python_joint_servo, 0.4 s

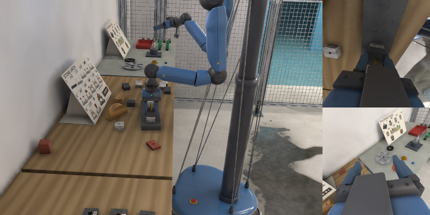R joints 23 -8 137 1 -61 -1, 508 -392 367, 86 -34 -37, -37 -93 0, 94. L joints 17 -16 114 0 -98 -86, 327 292 72, 0 0 -100, -93 -37 0, 43. Torso joints 832. Base. Camera -150 1674 796, 26 -86 -43, -95 -31 3
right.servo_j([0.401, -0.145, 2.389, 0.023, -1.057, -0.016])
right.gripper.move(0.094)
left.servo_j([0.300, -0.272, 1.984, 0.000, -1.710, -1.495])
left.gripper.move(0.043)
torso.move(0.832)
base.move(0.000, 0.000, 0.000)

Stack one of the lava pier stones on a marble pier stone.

left.servo_j([0.300, -0.273, 1.985, 0.000, -1.708, -1.496])
left.gripper.move(0.062)
